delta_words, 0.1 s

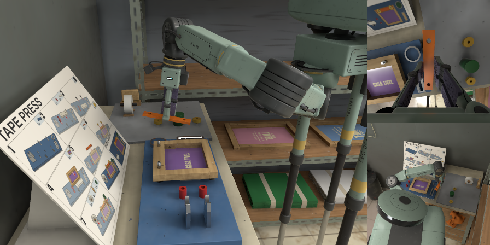R -51 354 843, -15 99 -1, 13 3 99, 23. Base. Camera 1311, 0 42 91, 100 0 0

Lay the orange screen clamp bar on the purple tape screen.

R left 2 up 5 near 18 tipnear 2 cw 7 tipleft 5 close 13 B500500500
